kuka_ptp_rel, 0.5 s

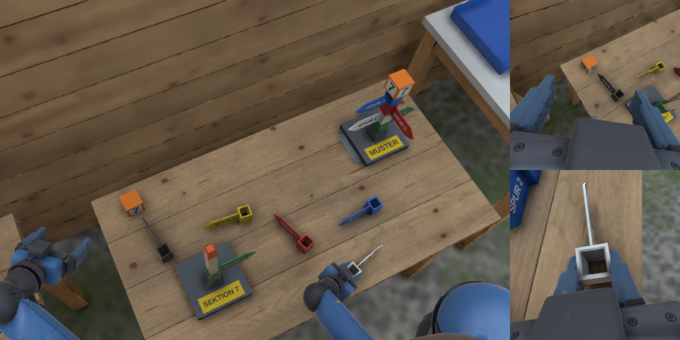R joints -5 -13 77 -53 -67 104, 341 -357 36, 18 -72 -67, -97 -24 0, 35. L joints 25 24 103 45 -97 -47, 622 301 418, 59 -49 -64, -64 -77 0, 94. Torso joints 776. Base. Camera 129 127 1504, 39 -23 -89, -45 -89 4

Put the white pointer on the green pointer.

R: PTP_REL {A1 -0.01, A2 -4.99, A3 12.12, A4 1.76, A5 -0.37, A6 -9.28}
R: GRIP(0.0)
L: PTP_REL {A1 0.03, A2 -0.03, A3 0.06, A4 0.03, A5 -0.02, A6 0.00}
